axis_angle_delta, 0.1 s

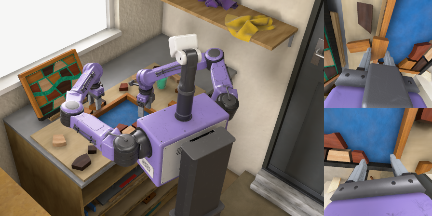R 450 -79 85, 0 1 -100, 52 -86 -1, 68. L 600 122 98, 0 0 -100, -96 -29 0, 38. Base. Camera -858 768 1457, 61 -45 -65, -55 -83 5

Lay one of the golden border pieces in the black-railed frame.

right position: 0.9 -9.4 -0.1; rotation: -0.09 0.02 -1.00 5.3; gripper: 6.5
left position: -0.3 -8.3 0.0; rotation: 0.02 0.01 -1.00 1.0; gripper: 3.6
base: 0.0 0.0 0.0
